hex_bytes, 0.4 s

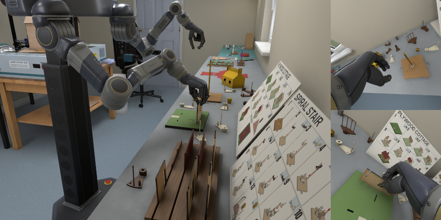R 152 348 1039, 17 98 -3, 96 -17 -23, 0, tips 15 40 123, 23 53 125, 5 52 124, -10 40 59, -21 39 54. L 175 157 1462, 2 100 -2, -100 1 -8, 18, tips 15 -30 125, 23 -63 125, 6 -63 125, -10 -40 66, -21 -39 60. Base. Camera 438, 0 35 94, 100 0 0

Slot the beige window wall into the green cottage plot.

8007E6894814807801FFF800800800800800800800800800800800800800800800800800800800800800D0B800800800800800800800800800800800800800800800800800800
